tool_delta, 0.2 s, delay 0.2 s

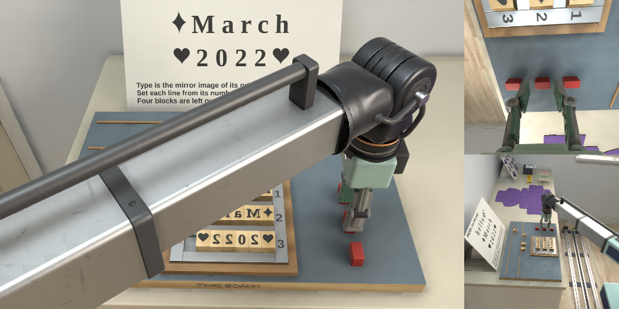R 166 513 389, 0 100 0, 2 0 100, 40. Camera 584, -1 72 70, 100 1 0

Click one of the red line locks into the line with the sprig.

R500501519500500500500
